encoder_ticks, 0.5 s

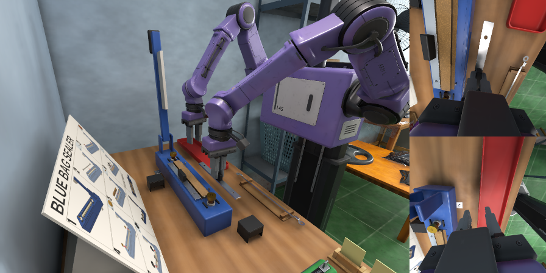R joints 154 0 6 120 5 -40 94, 433 -214 901, 0 0 -100, -96 -26 0, 34. L joints 132 2 38 98 -24 -57 -20, 473 30 885, 0 0 -100, -100 0 0, 11. Torso joints 705. Base. Camera 788 493 1231, -46 -81 -37, -87 49 3
3802,2051,2112,3414,2109,1591,3120,34,3546,2071,2482,3159,1771,1402,1819,11,705,0,0,2048

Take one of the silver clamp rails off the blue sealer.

3804,2050,2113,3415,2109,1592,3121,34,3507,2054,2420,3227,1682,1543,1816,0,706,0,0,2048
